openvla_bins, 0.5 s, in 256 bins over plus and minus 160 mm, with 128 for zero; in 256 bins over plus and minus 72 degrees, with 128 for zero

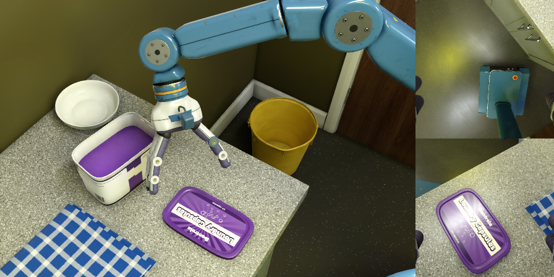R -36 64 952, 19 94 29, -90 28 -32, 126, tips 0 -75 145, 12 75 147, -12 74 147. L 142 283 535, -2 63 78, -20 -76 61, 126, tips 0 75 145, 12 -74 147, -12 -74 147. Camera 1833, 2 -63 -78

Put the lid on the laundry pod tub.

155 166 149 129 99 92 255 128 128 128 128 128 128 128 128 128 128 128 128 128 128 128 255 128 128 128 128 128 128 128 128 128
